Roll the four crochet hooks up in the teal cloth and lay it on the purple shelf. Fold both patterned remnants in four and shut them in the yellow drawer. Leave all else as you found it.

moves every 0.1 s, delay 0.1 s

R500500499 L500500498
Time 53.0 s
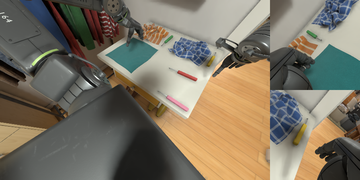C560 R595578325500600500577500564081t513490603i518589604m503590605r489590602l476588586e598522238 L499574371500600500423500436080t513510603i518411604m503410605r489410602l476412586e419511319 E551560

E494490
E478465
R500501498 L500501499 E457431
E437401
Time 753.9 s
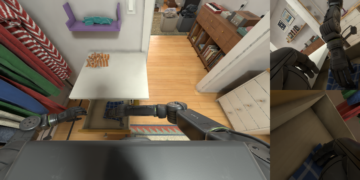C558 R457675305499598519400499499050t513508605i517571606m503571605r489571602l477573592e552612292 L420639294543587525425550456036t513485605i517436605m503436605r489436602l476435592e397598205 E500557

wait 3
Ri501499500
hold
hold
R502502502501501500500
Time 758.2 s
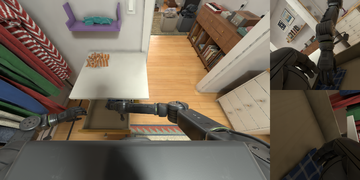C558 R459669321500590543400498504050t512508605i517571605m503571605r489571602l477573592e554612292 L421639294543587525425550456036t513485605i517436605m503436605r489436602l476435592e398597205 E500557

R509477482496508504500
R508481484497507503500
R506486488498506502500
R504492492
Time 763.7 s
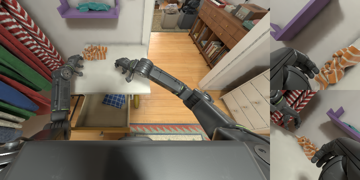C558 R476602356465588531434453559040t512513605i517565605m503566605r489566602l477568592e573599300 L402614384500577564500564423035t513484605i517437605m503437605r489437602l476436592e413616267 E500557

hold
hold
L505503507501499500500
L509506516502497500500
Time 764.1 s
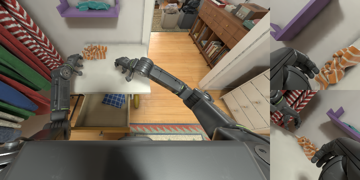C558 R476601356465588531434453559040t512513605i517565605m503566605r489566602l477568592e573598301 L402613384500577564500564423035t513484605i517437605m503437605r489437602l476436592e413616268 E500557

L515510528503496500500
L519513536504495500500
L523515542504494500500
L523515543504494500500
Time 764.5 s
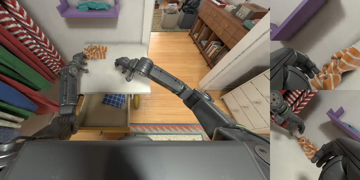C558 R476602356465588531434453559040t512513605i517565605m503566605r489566602l477568592e573598300 L407616394497575567504567426035t513484605i517437605m503437605r489437602l476436592e419615275 E500557

L521513539504495501500
L516512532503496501500
L510510524
L505508518
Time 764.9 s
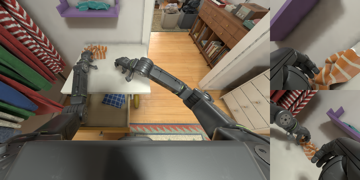C558 R476602356465588531434453559040t512513605i517565605m503566605r489566602l477568592e573598300 L412621408493572569508570429035t513484605i517437605m503437605r489437602l476436592e429611286 E500557

L501505514
L500503513
L499502512
L499501512
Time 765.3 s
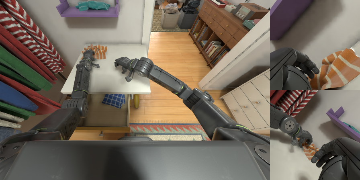C558 R476602356465588531434453559040t512513605i517565605m503566605r489566602l477568592e573598300 L413623414492572569508570429034t513484605i517437605m503437605r489437602l476436592e429605293 E500557

L500500512
L500500512
L499500510
L499500507
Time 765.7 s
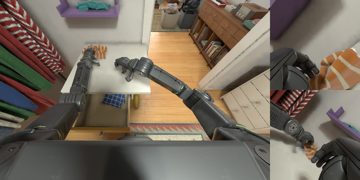C558 R476602356465588531434453559040t512513605i517565605m503566605r489566602l477568592e573598300 L413623418492572569508570429034t513484604i517437605m503437605r489437602l476436592e428601297 E500557

L499500503
hold
hold
hold
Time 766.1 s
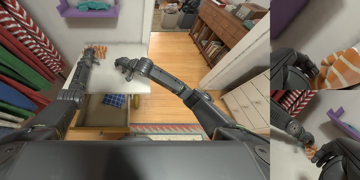C558 R476602356465588531434453559040t512513605i517565605m503566605r489566602l477568592e573598300 L412623419492572569508570429034t513484605i517437605m503437605r489437602l476436592e427597299 E500557

L503500499
L505499500501498500500
L509499500501497500500
L510500500501496500500
L511500499501496500500
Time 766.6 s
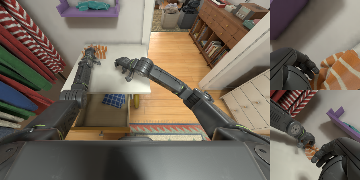C558 R476602356465588531434453559040t512513605i517565605m503566605r489566602l477568592e573598300 L414622420491571570510570429034t513484605i517437605m503437605r489437602l476436592e430598300 E500557

L511500500501495501500
L511500500501495500500
L511501500501495500500
L511500500501495500500
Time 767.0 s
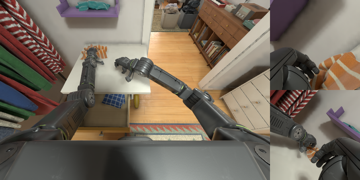C558 R476602356465588531434453559040t512513605i517565605m503566605r489566602l477568592e573598300 L417623420487570570514571431034t513484605i517437605m503437605r489437602l476436592e440600301 E500557

L511500500501495501500
L510500499501496501500
L508501499501497501500
hold
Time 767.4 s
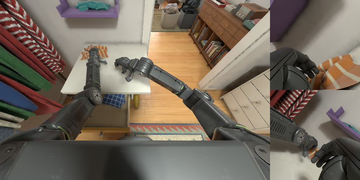C558 R476602356465588531434453559040t512513605i517565605m503566605r489566602l477568592e573598300 L420623420483570570517572432034t513484605i517437605m503437605r489437602l476436592e445599302 E500557

hold
L501500499
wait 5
L500499499
hold
hold
R502501498 L502500499
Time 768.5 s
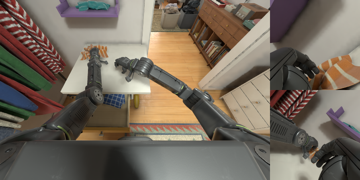C558 R476602356465588531434453559040t512513605i517565605m503566605r489566602l477568592e573598300 L421622421482569570517572433034t513484605i517437605m503437605r489437602l476436592e447599302 E500557

R504501497 L505500499501502500500
R507501496 L509500499501504500500
R508500495 L511500500501505500500
R509500494 L513500500501505500500
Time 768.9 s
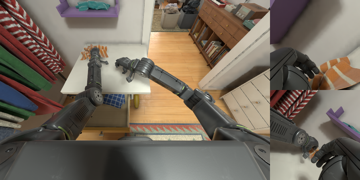C558 R477602355465588531434453559040t512513605i517565605m503566605r489566602l477568592e574599300 L423622421484569571515573433034t513484605i517437605m503437605r489437602l476436592e447600301 E500557

R510501494 L514500500501506500500
R511501494 L514500500501506500500
R510501494 L514500501501506500500
R510500494 L514500501501506500500
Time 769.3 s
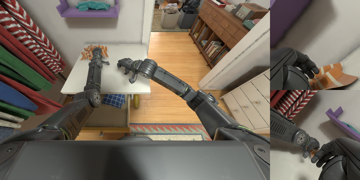C558 R481602353465588531434453559040t512513605i517565605m503566605r489566602l477568592e578599298 L428622421489568573510573433034t513484605i517437605m503437605r489437602l476436592e444600301 E500557

R510501494 L515500501501506500500
R510501495 L514500500501506500500
R510501495 L514500500501506500500
R508500495 L511501500501505500500
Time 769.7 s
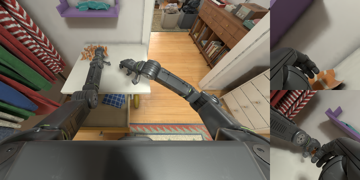C558 R484602352465588531434453559040t512513605i517565605m503566605r489566602l477568592e581599296 L433622422494567574506574433034t513484605i517437605m503437605r489437602l476436592e441600301 E500557

R507500496 L509501500501504500500
hold
hold
hold
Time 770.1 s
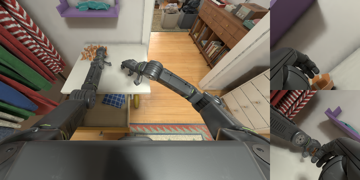C558 R486602351465588531434453559040t512513605i517565605m503566605r489566602l477568592e582599296 L435623423497567575503575434034t513484605i517437605m503437605r489437602l476436592e439599301 E500557

hold
L501498500500497500500
L502498501500494500500
R501501499 L502498503499489500500
L503501503499486500500
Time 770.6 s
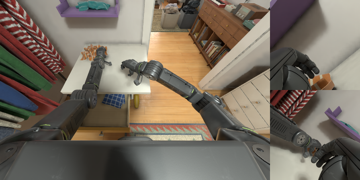C558 R486602351465588531434453559040t512513605i517565605m503566605r489566602l477568592e583599296 L435622423495566575506575434034t513484605i517437605m503437605r489437602l476436592e442599301 E500557

L504503502498486500500
L506504501498489500500
L505502500
hold
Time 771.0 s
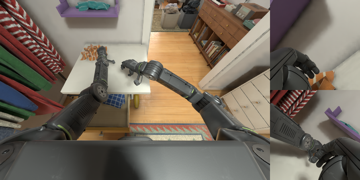C558 R486602351465588531434453559040t512513605i517565605m503566605r489566602l477568592e582599296 L435622424484568572516574434034t513484605i517437605m503437605r489437602l476436592e453595305 E500557

hold
hold
hold
L500501498500499500500t500495500i500505500m500505500r500505500l501506500
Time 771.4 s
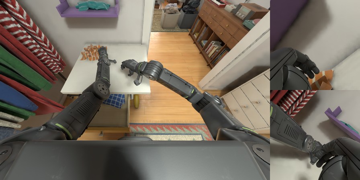C558 R486602351465588531434453559040t512513605i517565605m503566605r489566602l477568592e582599296 L436622424482568571517573434034t513484605i517437605m503437605r489437602l476436592e455593305 E500557

hold
L500502497500498500500t500495500i500505500m500505500r500505500l500505500
L500502497t500495500i500505500m500505500r500505500l500505500
L501502496500498500500t500496500i500505500m500505500r500505500l500505500
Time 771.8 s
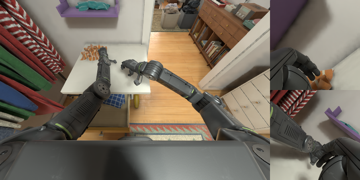C558 R486602351465588531434453559040t512513605i517565605m503566605r489566602l477568592e582599296 L436623424481568571518573434024t513479605i517442605m503442605r489442602l477441592e456593305 E500557

L501503496499498500500t500495500i500505500m500505500r500505500l500505500
L501503496499498500500t500496500i500505500m500505500r500505500l500505500
L501502497499498500500t500495500i500505500m500505500r500505500l500505500
L500502497500498500500t500495500i500505500m500505500r500506500l500505500
